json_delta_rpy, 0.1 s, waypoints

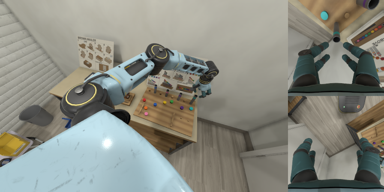R 365 -264 406, 0 0 -100, 0 100 0, 112, tips 19 -66 131, 19 66 131, -19 66 131, -19 -66 131. L 665 154 143, 30 -8 -95, 26 96 0, 34, tips 18 25 131, 19 -25 131, -19 -24 131, -19 25 131. Base. Head 52 53. Camera 99 58 660, 37 48 -80, 79 -61 0

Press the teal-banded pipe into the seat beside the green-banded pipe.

{"right": {"position": {"x": 0.2, "y": 0.6, "z": 0.0}, "rotation": {"roll": 0.0, "pitch": -0.1, "yaw": 0.0}}, "left": {"position": {"x": -0.2, "y": 0.7, "z": -21.8}, "rotation": {"roll": 0.1, "pitch": 0.1, "yaw": 0.0}, "grip": 0.15, "thumb": {"thumb_x": 0.0, "thumb_y": -3.0, "thumb_z": 0.0}, "index": {"index_x": 0.0, "index_y": 6.0, "index_z": -1.0}, "middle": {"middle_x": 0.0, "middle_y": 6.0, "middle_z": -1.0}, "ring": {"ring_x": 0.0, "ring_y": -6.0, "ring_z": -1.0}}, "base": {"forward": -0.1, "left": -0.4, "turn_left": -0.1}, "head": {"pan": -0.1, "tilt": 0.0}}
